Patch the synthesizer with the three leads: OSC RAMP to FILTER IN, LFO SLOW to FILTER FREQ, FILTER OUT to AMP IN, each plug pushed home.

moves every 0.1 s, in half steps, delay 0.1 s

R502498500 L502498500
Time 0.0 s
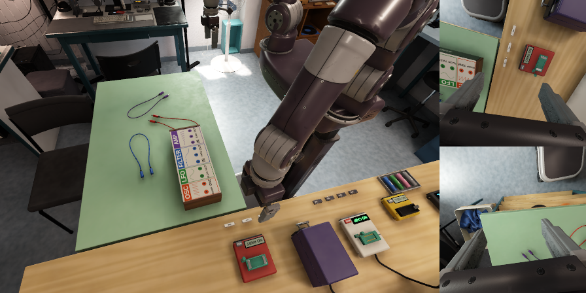C553 R496630513500600501537501407094e526516485 L532628303500600500536500407094e562515331

B500499503
B499498510
B497496521
B496493532
B495490542
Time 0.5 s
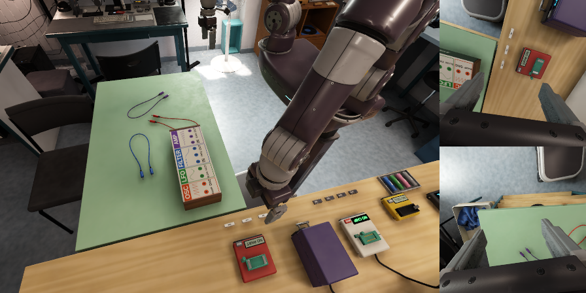C553 R492630510500600501541501409094e524516484 L537628302500600500540500408094e565515331

B494488550
B493487559
B493485566
B492484572
B491483576
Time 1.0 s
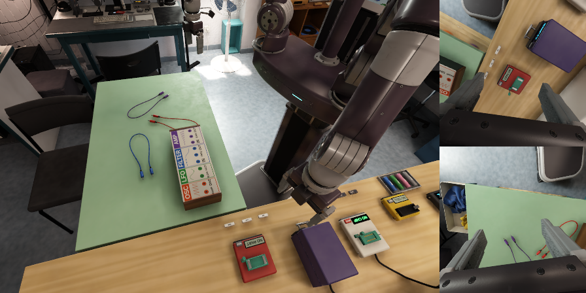C553 R475630494500600500559501419094e512516477 L562628300500600500558500419094e582515334

B491482579
B491481581
B491481582
B492482580
L502500500 B492483577
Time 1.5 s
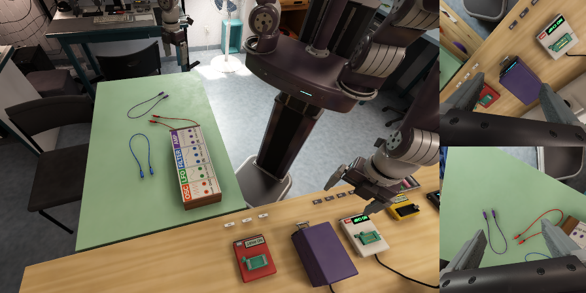C553 R456630467500600500580500440094e497516461 L597628307500600500579500439094e606515345

B492484573
B492485567
B493486560
B494488552
B495490544
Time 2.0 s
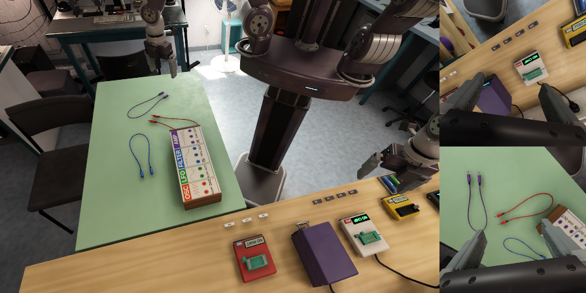C553 R448630440500600500592500462094e489516444 L624628320500600499592500461094e623515360

B496492534
B497495523
B499498512
hold
hold
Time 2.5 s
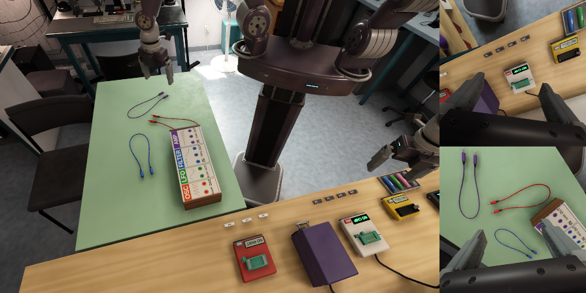C553 R446630430500600500596500471094e487516436 L633628326500600499595500470094e630515368

hold
hold
hold
R498510504502492502460
R491522507503482506460
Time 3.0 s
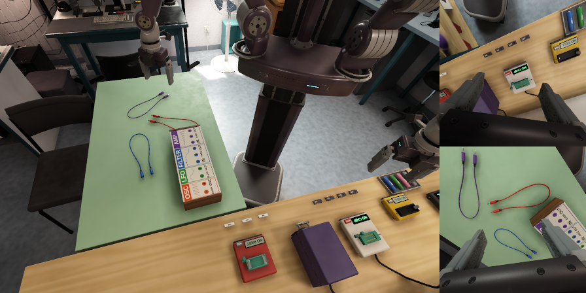C553 R446630430499600500596501471094e487516436 L633628326500600500595500470094e630515367

R485542511507468511460
R479558514511456513467
R475562516513450515500
R475558516513448515500
R479550512515452513500
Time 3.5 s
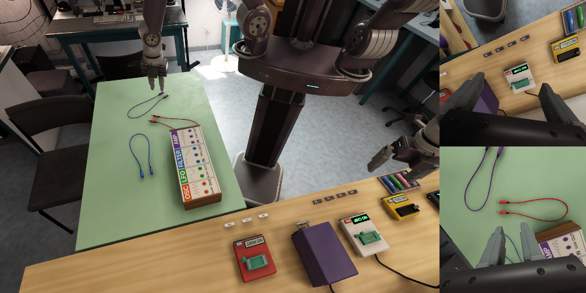C553 R440645433487599507599512512028e479526434 L633628326500600500595500470094e630515368

R483542511515454513500
R483540511517456513500
R483538511517456513500
R481542512521452514500
R477546512523450512500
